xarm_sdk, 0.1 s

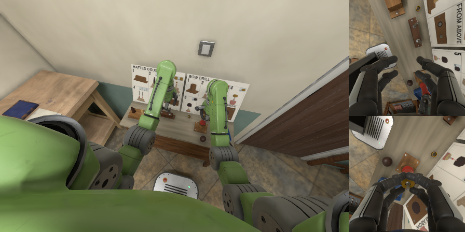R 526 -85 164, 0 -1 -100, 86 52 -1, 0, tips 19 -7 146, 18 5 144, -18 13 145, -18 -12 147. L 505 151 237, 0 1 -100, 94 -35 0, 40, tips 18 28 147, 18 -28 147, -18 -28 147, -18 28 147. Base. Camera 98 16 807, 51 13 -85, 24 -97 0
right.set_servo_cartesian([526.4, -84.7, 164.2, -179.7, 0.4, 121.1])
right.set_gripper_position(0)
right.move_thumb(18.7, -6.6, 145.7)
right.move_index(18.4, 4.6, 144.0)
right.move_middle(-18.4, 12.6, 145.4)
right.move_ring(-18.4, -12.3, 147.0)
left.set_servo_cartesian([505.4, 151.1, 237.0, -179.9, -0.3, 69.7])
left.set_gripper_position(267)
left.move_thumb(18.2, 27.9, 146.9)
left.move_index(18.4, -27.8, 146.8)
left.move_middle(-18.4, -27.8, 146.5)
left.move_ring(-18.4, 27.8, 146.8)
base.move(0.0, 0.0, 0.0)

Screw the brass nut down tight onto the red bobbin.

right.set_servo_cartesian([528.4, -84.6, 164.3, -179.7, -0.1, 115.1])
right.move_thumb(18.8, -1.0, 142.4)
right.move_index(18.4, -0.6, 140.8)
right.move_middle(-18.4, 2.3, 141.7)
right.move_ring(-18.4, 2.9, 140.9)
left.set_servo_cartesian([505.9, 151.1, 236.8, -179.9, -0.3, 69.7])
left.set_gripper_position(268)
left.move_thumb(18.2, 28.0, 146.9)
left.move_index(18.4, -27.9, 146.7)
left.move_middle(-18.4, -27.9, 146.5)
left.move_ring(-18.4, 27.9, 146.8)
base.move(0.1, 0.0, 0.0)
